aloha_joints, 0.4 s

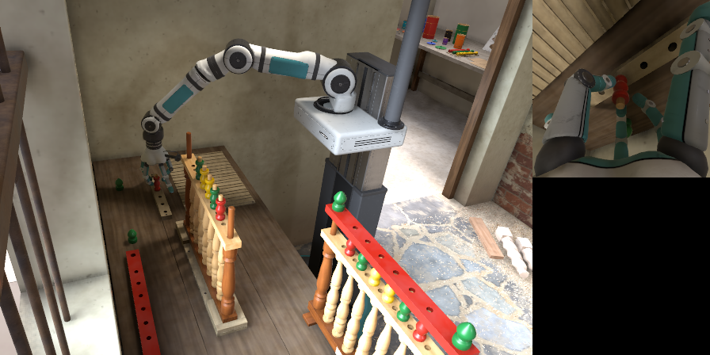R joints 22 75 61 0 44 -22, 675 -241 65, 0 0 -100, 100 1 0, 38, tips 0 -27 146, 110 -36 132, 16 22 147, -16 22 147, -113 -37 129. Torso joints 866. Base. Camera 890 1251 1004, -36 -77 -52, -92 38 7
[0.376, 1.306, 1.069, 0.002, 0.767, -0.387, 0.24, 0.000, -0.027, 0.146, 0.110, -0.036, 0.132, 0.016, 0.022, 0.147, -0.016, 0.022, 0.147, -0.113, -0.037, 0.129, 0.866, 0.000, 0.000, 0.000]

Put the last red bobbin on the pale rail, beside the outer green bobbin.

[0.376, 1.305, 1.070, 0.003, 0.766, -0.387, 0.10, 0.000, -0.016, 0.147, 0.114, -0.037, 0.128, 0.009, 0.012, 0.147, -0.009, 0.011, 0.147, -0.113, -0.037, 0.129, 0.866, 0.000, 0.000, 0.000]
